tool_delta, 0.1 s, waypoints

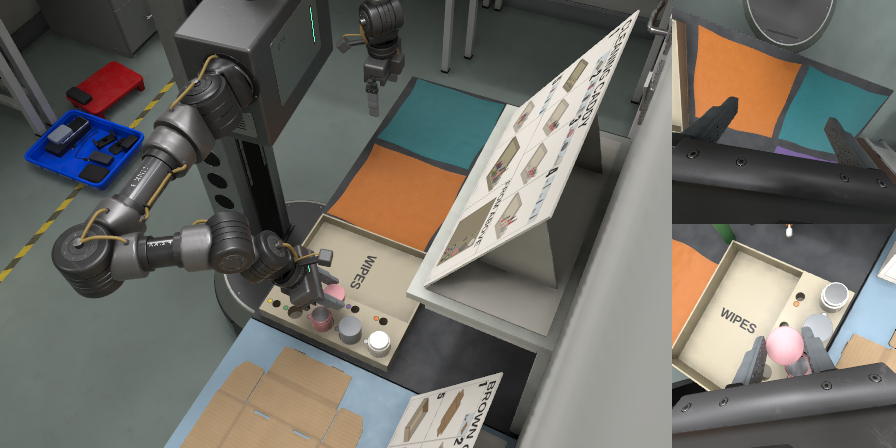R -92 1130 682, 55 83 12, 21 0 -98, 44. L 26 1039 1145, 0 100 0, 39 0 92, 110. Base. Camera 1253, -6 80 60, 100 8 0

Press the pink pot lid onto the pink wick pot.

R470505497496500506490 L500500500
